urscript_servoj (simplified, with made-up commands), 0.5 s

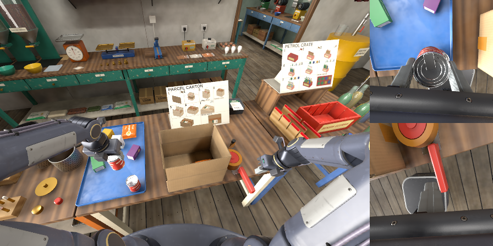R joints 2 16 -32 118 16 38 -43, 372 -326 973, 17 26 -95, 0 -97 -26, 0. L joints 37 4 32 119 -29 48 14, 387 290 1060, 20 1 -98, 5 -100 0, 54. Torso joints 578. Base. Head 0 45. Camera 53 0 1594, 71 0 -71, 0 -100 0
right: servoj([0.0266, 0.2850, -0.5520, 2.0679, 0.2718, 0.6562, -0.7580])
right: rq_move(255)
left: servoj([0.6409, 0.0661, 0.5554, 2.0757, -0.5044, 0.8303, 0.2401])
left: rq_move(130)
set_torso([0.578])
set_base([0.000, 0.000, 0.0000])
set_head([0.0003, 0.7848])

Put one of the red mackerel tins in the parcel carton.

right: servoj([0.0270, 0.2843, -0.5521, 2.0673, 0.2719, 0.6577, -0.7584])
left: servoj([0.3109, 0.2665, 0.7714, 1.8361, -0.6568, 1.1693, 0.8066])
left: rq_move(144)
set_base([0.000, 0.000, 0.0001])
